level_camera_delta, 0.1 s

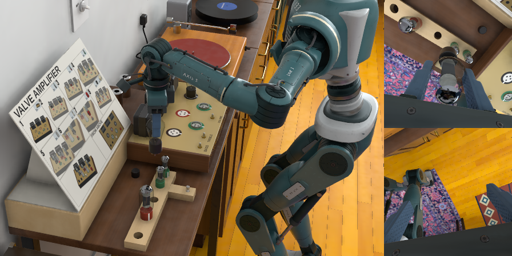R 412 776 2104, 0 100 0, 41 0 91, 110. L -58 850 1283, 0 100 -1, -10 1 100, 46. Base. Camera 1848, 2 55 83, 100 -4 0

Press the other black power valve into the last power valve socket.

R500500500 L510505556501509499490 B500500500
